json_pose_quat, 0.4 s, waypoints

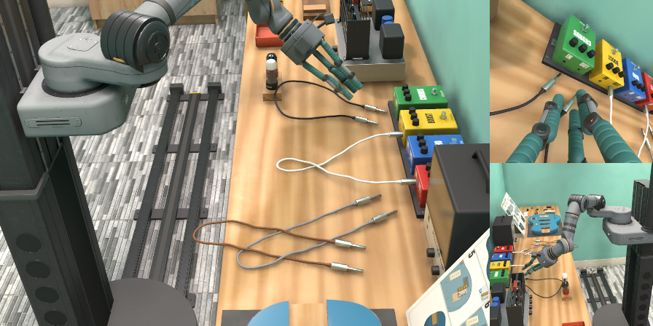R 652 223 75, 71 -32 -62, 56 -27 78, 24. Base. Camera 497 -1173 884, -7 80 -59, 100 4 -6
{"arm": {"position": [0.652, 0.223, 0.075], "rotation": [0.363, 0.760, 0.484, 0.237], "gripper": 0.024}, "base": [0.000, 0.000, 0.000]}

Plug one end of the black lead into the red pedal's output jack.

{"arm": {"position": [0.644, 0.262, 0.055], "rotation": [0.374, 0.777, 0.454, 0.225]}}
